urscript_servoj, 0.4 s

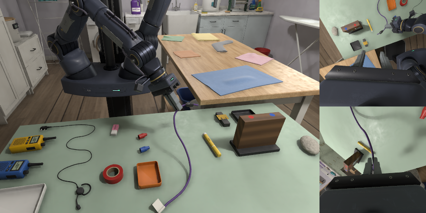R joints -54 70 -10 63 18 31 79, 463 341 939, 19 54 -82, -62 -58 -53, 5. L joints 44 4 20 55 -13 104 -47, 361 485 1267, 16 -6 -98, -28 -96 1, 44. Torso joints 517. Camera 1080 267 1326, -85 1 -53, 1 100 0
servoj([-0.9466, 1.2217, -0.1800, 1.0970, 0.3105, 0.5438, 1.3716]) # right
rq_move(243) # right
servoj([0.7662, 0.0756, 0.3428, 0.9671, -0.2226, 1.8194, -0.8231]) # left
rq_move(152) # left
set_torso([0.517])

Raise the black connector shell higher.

servoj([-0.9505, 1.2757, -0.2020, 1.1242, 0.2472, 0.6657, 1.3152]) # right
rq_move(255) # right
